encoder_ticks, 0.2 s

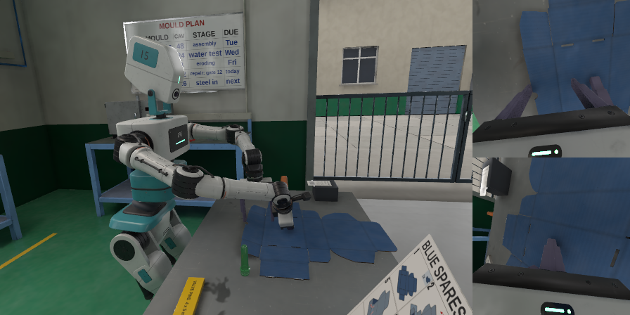R joints 75 29 -91 58 -61 54 -170, 618 -92 17, 14 61 -78, 12 -79 -60, 0. L joints 87 -6 -99 64 -93 80 -18, 492 -80 40, 7 1 -100, 100 1 7, 103. Torso joints 314. Base. Camera 610 -1092 544, -19 95 -23, 98 19 -4
2907,2383,1015,2706,1351,2662,112,0,3041,1981,926,2777,993,2963,1838,103,314,0,0,2048

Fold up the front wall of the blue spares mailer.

2897,2372,1005,2686,1346,2673,106,0,3074,2001,913,2848,939,2938,1907,100,313,0,0,2048
